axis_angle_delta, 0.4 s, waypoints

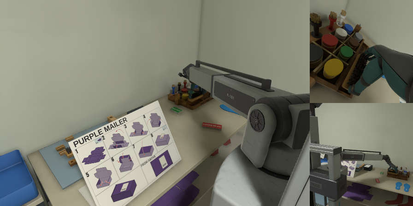R 691 -541 84, 3 1 -100, -1 -100 -1, 93, tips 15 -13 120, 21 108 117, 4 108 121, -12 104 119, -28 101 99. Base. Camera -44 516 675, 66 -60 -46, -68 -73 -2

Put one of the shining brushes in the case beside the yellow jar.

position: -0.1 0.1 -0.8; gripper: 9.2; thumb: -0.1 0.8 0.1; index: -0.1 -1.4 0.4; middle: 0.0 -0.1 0.0; ring: 0.0 0.0 0.0; little: 0.0 0.1 0.0
base: 0.0 0.0 0.0
